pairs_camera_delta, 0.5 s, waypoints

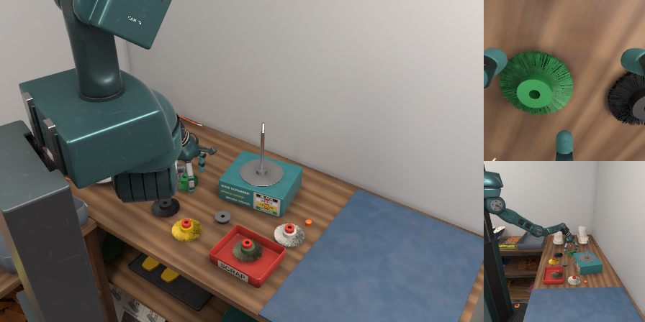R -178 52 1601, 0 80 60, -68 44 -59, 109, tips 0 -64 153, 54 31 153, -54 31 153. Base. Camera 1839, 0 -80 -60

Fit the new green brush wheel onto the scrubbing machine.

position x=-1 y=+20 z=+19 grip=+1 thumb thumb_x=+0 thumb_y=+0 thumb_z=+0 index index_x=+0 index_y=+0 index_z=+0 middle middle_x=+0 middle_y=+0 middle_z=+0 | base forward=+0 left=+0 turn_left=+0.0
